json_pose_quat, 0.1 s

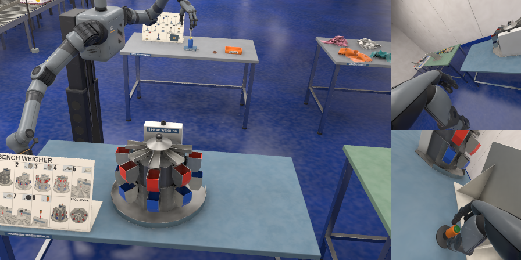R 5 -695 766, -1 1 -100, 93 -37 -2, 18, tips 17 23 124, 26 71 125, 6 44 75, -13 40 67. L 469 281 1313, 1 1 -100, -86 51 0, 69, tips 17 -4 124, 27 -89 125, 6 -89 125, -13 -40 67. Base. Camera 924 -1870 1865, -15 85 -51, 98 20 5
{"right": {"position": [0.005, -0.695, 0.766], "rotation": [0.008, -0.828, -0.561, 0.002], "gripper": 0.018, "thumb": [0.017, 0.023, 0.124], "index": [0.026, 0.071, 0.125], "middle": [0.006, 0.044, 0.075], "ring": [-0.013, 0.040, 0.067]}, "left": {"position": [0.469, 0.281, 1.313], "rotation": [0.005, -0.496, 0.868, 0.003], "gripper": 0.069, "thumb": [0.017, -0.004, 0.124], "index": [0.027, -0.089, 0.125], "middle": [0.006, -0.089, 0.125], "ring": [-0.013, -0.040, 0.067]}, "base": [0.000, 0.000, 0.000]}

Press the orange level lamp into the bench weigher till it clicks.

{"right": {"position": [0.005, -0.695, 0.767], "gripper": 0.011, "thumb": [0.017, 0.028, 0.124], "index": [0.025, 0.066, 0.125]}, "left": {"index": [0.028, -0.089, 0.125]}}
